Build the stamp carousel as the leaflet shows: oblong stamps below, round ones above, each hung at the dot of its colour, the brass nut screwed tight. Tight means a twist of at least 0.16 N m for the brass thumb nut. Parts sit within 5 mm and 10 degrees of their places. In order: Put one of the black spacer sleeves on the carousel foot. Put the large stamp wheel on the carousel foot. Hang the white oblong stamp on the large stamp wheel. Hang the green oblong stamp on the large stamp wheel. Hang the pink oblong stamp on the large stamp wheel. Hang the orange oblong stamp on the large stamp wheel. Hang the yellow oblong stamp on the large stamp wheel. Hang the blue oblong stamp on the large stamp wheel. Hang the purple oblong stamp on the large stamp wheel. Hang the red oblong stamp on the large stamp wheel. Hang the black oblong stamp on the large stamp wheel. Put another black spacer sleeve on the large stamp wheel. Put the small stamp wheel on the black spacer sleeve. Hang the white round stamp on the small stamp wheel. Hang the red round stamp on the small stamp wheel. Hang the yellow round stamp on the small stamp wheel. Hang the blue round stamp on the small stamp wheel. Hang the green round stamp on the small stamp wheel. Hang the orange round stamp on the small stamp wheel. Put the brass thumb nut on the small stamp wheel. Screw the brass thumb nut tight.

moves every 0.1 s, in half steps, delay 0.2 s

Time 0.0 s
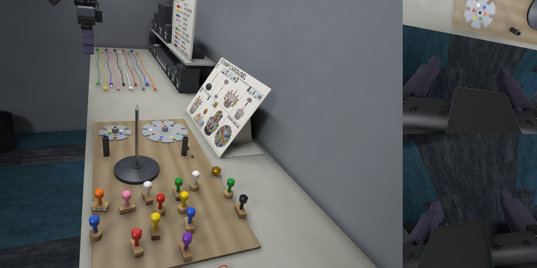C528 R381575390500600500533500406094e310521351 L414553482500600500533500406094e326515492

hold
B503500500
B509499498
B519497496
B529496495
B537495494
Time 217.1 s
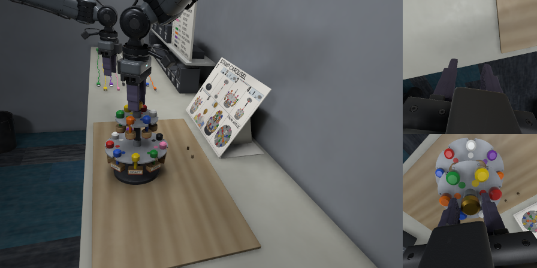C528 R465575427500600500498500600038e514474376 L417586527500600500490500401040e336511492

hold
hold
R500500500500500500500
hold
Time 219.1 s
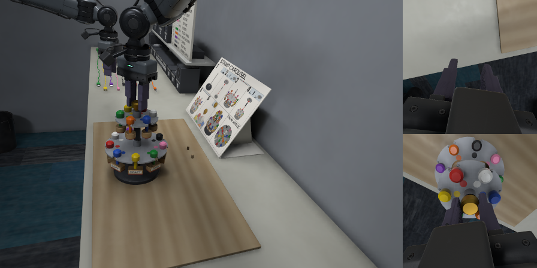C528 R465575427500600500582500442029e506479367 L417586527500600500490500401040e336510492

R500500500500546500500
R500500500500548500500
R500500500500546500500e498502498
R500500500500540500500
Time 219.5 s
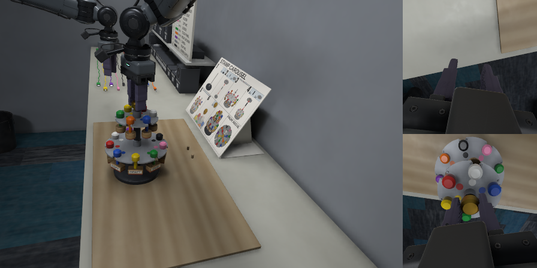C528 R465575427500600500553500415029e504480366 L417586527500600500490500401040e336510492

R500500500500532500500
R500500500500520500490
hold
hold
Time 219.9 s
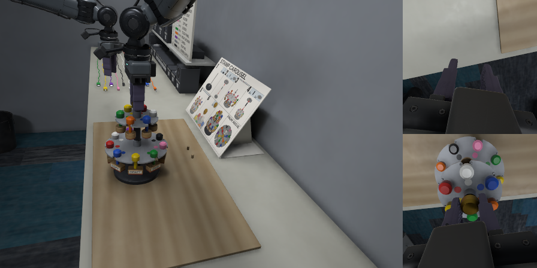C528 R465575427500600500536500407029e504481366 L417586527500600500490500401040e336510492

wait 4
R500500500500502500510
R500500500500502500509
hold
hold
hold
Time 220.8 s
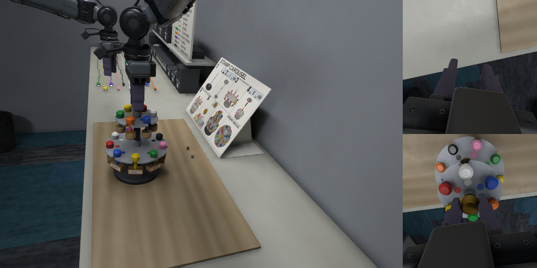C528 R465575427500600500536500407038e504481366 L417586527500600500490500401040e336510492

hold
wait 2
R500490500500500500508
R500480500
R500472500
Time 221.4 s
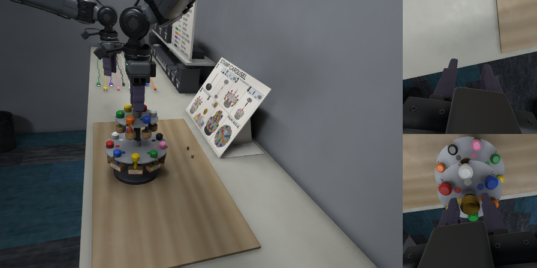C528 R465574427500600500536500407038e504480366 L417586527500600500490500401040e336510492

R500470500
R500468500
R500468500
R500468502e481520491
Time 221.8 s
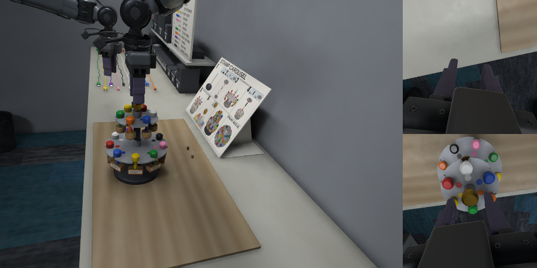C528 R465567427500600500536500407046e506479366 L417586527500600500490500401040e336510492

R500468500502500500500e450538469
R500480494e456528471
Re481510489
R502498502
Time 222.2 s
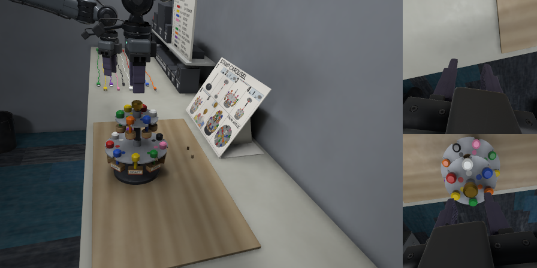C528 R465561427500600501536501407046e499484362 L416586527500600500490500401040e336511492

hold
hold
hold
R503500490500496500492
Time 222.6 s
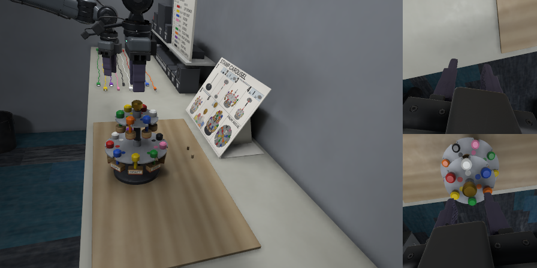C528 R465561427500600501536501407046e498484362 L417586527500600500490500401040e336511492

R508500475500492500500e504464470
R518500445500486500500
R528500420500480500500
R533498403500476500500
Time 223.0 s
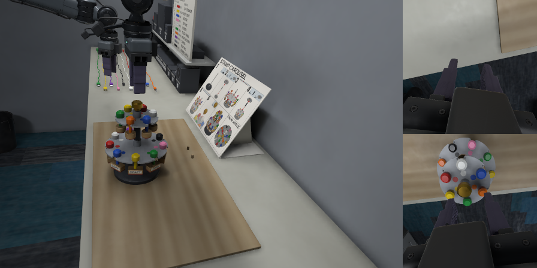C528 R468561418500600500543500410038e498476354 L417586527500600500490500401040e336511492

R537496401502474500500
R537496399502472500500
R537496399502472500500
R535496403502474500500
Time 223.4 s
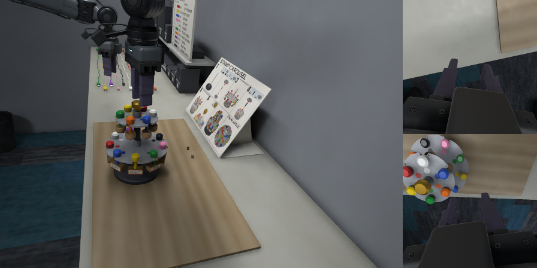C528 R475561396500600500560500420038e495446339 L417586527500600500490500401040e336511492

R532498414502476500500
R522498442500484500500
R510498471500492500500
R503500490
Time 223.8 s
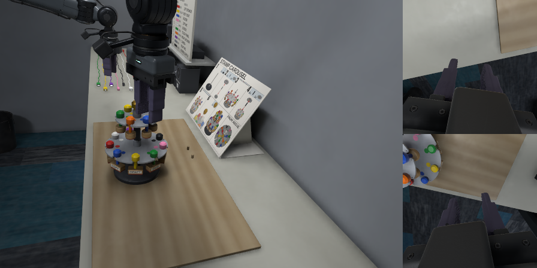C528 R481560380500600500571500430038e493428337 L417586527500600500490500401040e336511492

hold
R500500498
hold
hold
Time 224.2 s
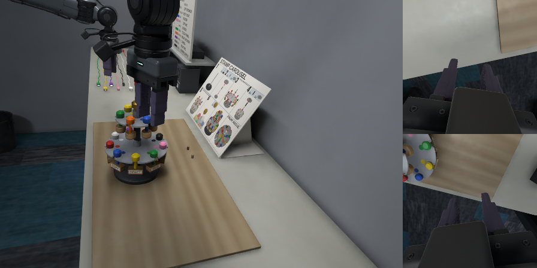C528 R482560379500600501572501431038e493427337 L417586527500600500490500401040e336511492

hold
hold
hold
hold
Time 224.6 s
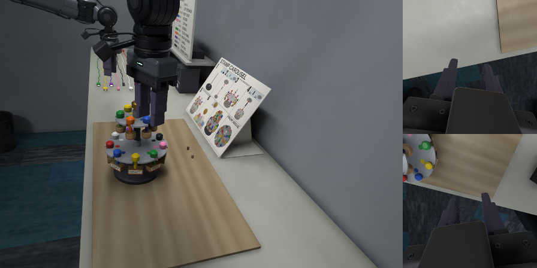C528 R482560379500600501572501430038e493426337 L417586527500600500490500401040e336511492

hold
hold
hold
hold
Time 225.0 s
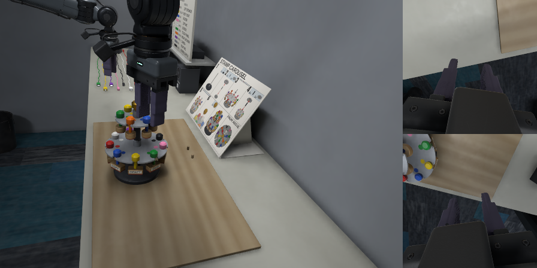C528 R482560379500600501572501430038e493426337 L417586527500600500490500401040e336511492

done
